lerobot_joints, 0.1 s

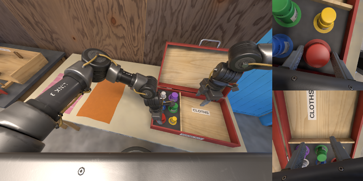R joints 108 55 -120 123 -72 1 66, 423 -368 181, 0 0 -100, -100 0 0, 57. L joints 83 -12 -115 92 -44 -7 87, 364 -158 59, -9 -36 -93, -97 23 0, 65. Torso joints 793. Base. Head 0 54. Camera 123 -1 679, 59 0 -81, 0 -100 0
{"right_j1.pos": 108.2, "right_j2.pos": 55.0, "right_j3.pos": -120.0, "right_j4.pos": 123.1, "right_j5.pos": -72.1, "right_j6.pos": 0.9, "right_j7.pos": 65.8, "right_grip.pos": 52, "left_j1.pos": 82.7, "left_j2.pos": -11.7, "left_j3.pos": -115.1, "left_j4.pos": 91.8, "left_j5.pos": -44.4, "left_j6.pos": -7.4, "left_j7.pos": 87.5, "left_grip.pos": 59, "t1.pos": 792.9, "forward.pos": 0.0, "left.pos": 0.0, "turn_left.pos": 0.0, "pan.pos": 0.0, "tilt.pos": 54.0}

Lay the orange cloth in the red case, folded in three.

{"right_j1.pos": 107.0, "right_j2.pos": 52.9, "right_j3.pos": -119.0, "right_j4.pos": 124.1, "right_j5.pos": -71.2, "right_j6.pos": 0.0, "right_j7.pos": 69.4, "right_grip.pos": 36, "left_j1.pos": 84.9, "left_j2.pos": -11.2, "left_j3.pos": -113.2, "left_j4.pos": 94.1, "left_j5.pos": -46.1, "left_j6.pos": -6.8, "left_j7.pos": 89.4, "left_grip.pos": 59, "t1.pos": 793.0, "forward.pos": 0.0, "left.pos": 0.0, "turn_left.pos": 0.0, "pan.pos": 0.0, "tilt.pos": 54.0}
